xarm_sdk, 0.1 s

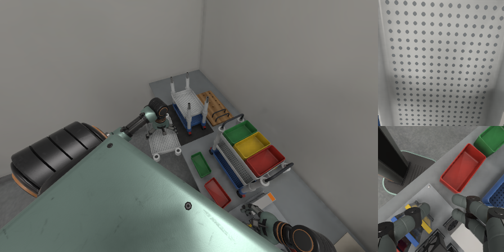R 231 -168 166, -1 42 -91, 94 32 14, 30, tips 0 -24 145, 12 23 146, -12 23 147. L 355 393 166, -8 6 -99, -79 61 10, 126, tips 0 89 136, 12 -87 137, -12 -87 138. Base. Head 33 55. Camera 111 40 828, 48 31 -82, 55 -84 0
right.set_servo_cartesian([230.8, -168.3, 165.6, 171.4, -23.2, 112.1])
right.set_gripper_position(199)
right.move_thumb(0.0, -23.8, 145.1)
right.move_index(11.5, 23.0, 146.4)
right.move_middle(-11.5, 22.7, 146.8)
left.set_servo_cartesian([355.0, 392.5, 166.3, 174.2, -0.1, -127.5])
left.set_gripper_position(850)
left.move_thumb(0.0, 88.9, 135.8)
left.move_index(11.5, -87.2, 137.2)
left.move_middle(-11.5, -87.4, 137.5)
base.move(0.0, 0.0, 0.0)
head.move(33.0, 55.0)

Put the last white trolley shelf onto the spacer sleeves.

right.set_servo_cartesian([231.0, -168.5, 165.5, 171.4, -23.2, 112.1])
right.set_gripper_position(200)
right.move_thumb(0.0, -23.9, 145.1)
right.move_index(11.5, 23.7, 146.2)
right.move_middle(-11.5, 22.9, 146.0)
left.set_servo_cartesian([388.7, 405.8, 204.1, 176.4, 0.2, -129.0])
left.move_thumb(0.0, 66.9, 145.3)
left.move_index(11.5, -70.1, 145.1)
left.move_middle(-11.5, -68.3, 146.3)
base.move(0.0, 0.1, 0.0)
